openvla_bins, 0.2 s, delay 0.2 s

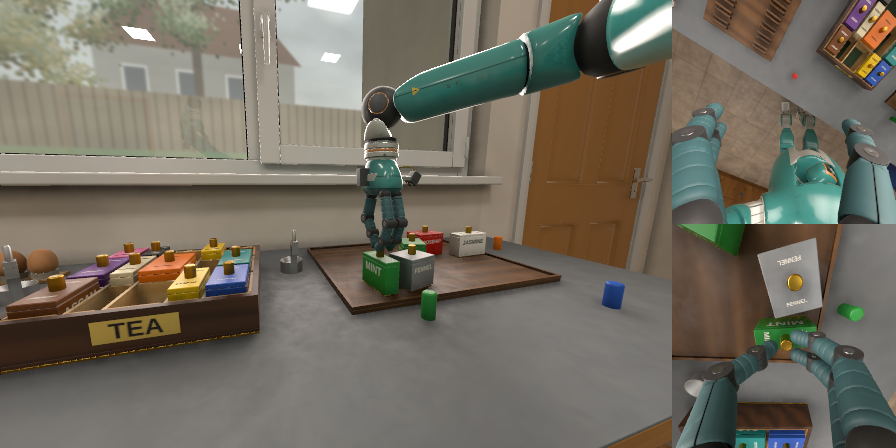R 82 32 464, 1 99 13, 40 11 -91, 13, tips 0 -16 145, 12 15 146, -12 14 146. L -377 -220 36, 0 99 16, 69 -12 71, 126, tips 0 75 145, 12 -74 147, -12 -74 147. Base. Head -46 9. Camera 205, 0 -99 -16

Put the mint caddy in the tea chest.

128 128 128 128 128 128 0 128 129 128 128 127 128 128 128 128 128 128 128 128 128 128 255 128 128 128 128 128 128 128 128 128 128 128 128 128 128
